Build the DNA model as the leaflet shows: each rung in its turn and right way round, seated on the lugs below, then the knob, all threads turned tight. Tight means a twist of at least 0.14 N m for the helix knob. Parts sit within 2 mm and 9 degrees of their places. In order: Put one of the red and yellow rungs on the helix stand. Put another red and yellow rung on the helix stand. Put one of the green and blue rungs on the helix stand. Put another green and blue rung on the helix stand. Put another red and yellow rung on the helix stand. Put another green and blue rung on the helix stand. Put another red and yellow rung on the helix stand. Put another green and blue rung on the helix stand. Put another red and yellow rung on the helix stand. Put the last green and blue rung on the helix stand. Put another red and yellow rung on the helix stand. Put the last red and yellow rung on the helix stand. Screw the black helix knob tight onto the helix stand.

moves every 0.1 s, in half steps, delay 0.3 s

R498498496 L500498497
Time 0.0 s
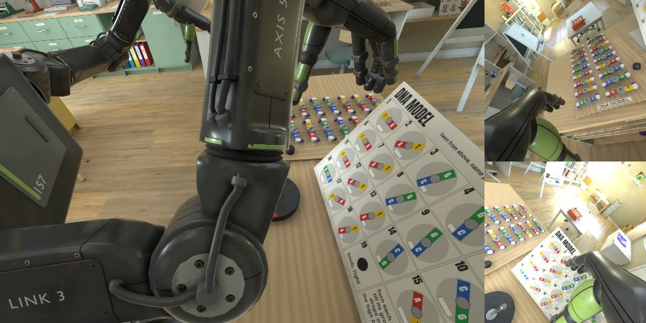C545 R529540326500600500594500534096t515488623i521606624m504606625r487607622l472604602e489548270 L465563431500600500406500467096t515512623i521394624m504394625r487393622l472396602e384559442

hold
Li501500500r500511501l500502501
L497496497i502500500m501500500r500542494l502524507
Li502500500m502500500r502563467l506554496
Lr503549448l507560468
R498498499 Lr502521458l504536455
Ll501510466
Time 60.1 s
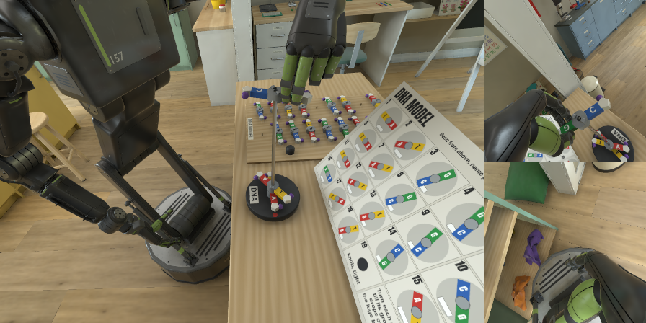C545 R419689354554548570513577437096t515488623i521606624m504606625r487607622l472604602e346587349 L517548336489599500527503596011t515465623i523440625m506440625r490457556l478458551e525507433

L500500503
L500500503
hold
hold
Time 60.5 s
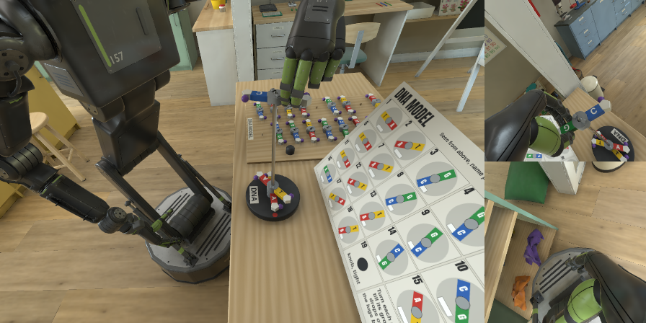C545 R419689354554548570513577437096t515488623i521606624m504606625r487607622l472604602e346587349 L517549336489599500527502596011t515465623i523440625m506439625r490457556l478458551e525508433

L500530503498502499500
L500564503e506530500
L502588501499504502500e506544500
L500594500499504502500e504548498
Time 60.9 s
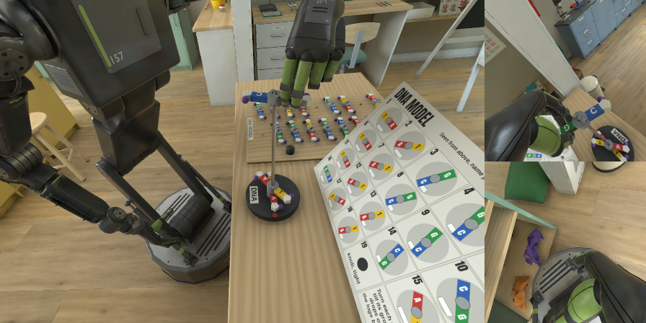C545 R419689354554547570513577437096t515488623i521606624m504606625r487607622l472604602e346587349 L517551336490599500528503596011t515465623i523439625m506439625r490457556l478458551e525509433

L502600501500504500500e503552497
L502598501498504499500e501550493
L500598500498504499500
L502600501498504499500
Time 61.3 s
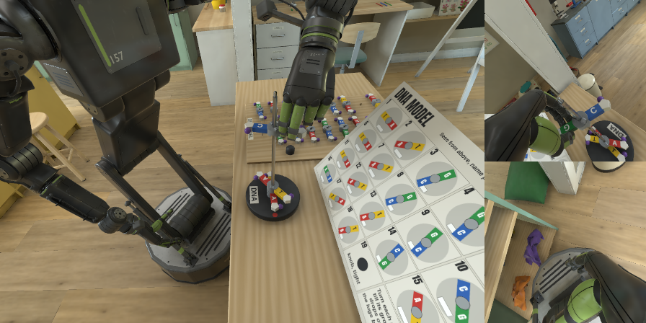C545 R419689354554548570513577437096t515488623i521606624m504606625r487607622l472604602e346587349 L517569336489599500530503595011t515465623i523439625m506440625r490457556l478458551e526516433

L502598501497504500500
L502592501499504502500e491554489
L502578501e491540489
L502560501498502499500
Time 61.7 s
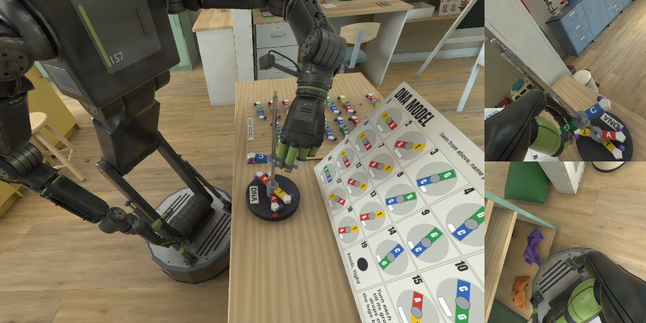C545 R419689354554548570513577437096t515488623i521606624m504606625r487607622l472604602e346587349 L516593336489599499534504594011t515465623i523439625m506440625r490457556l478458551e525532431

L500538503498498499500
L500518503500496500500t500484494i499510496m500509496
L502506504500492500500
L502504504500488500500
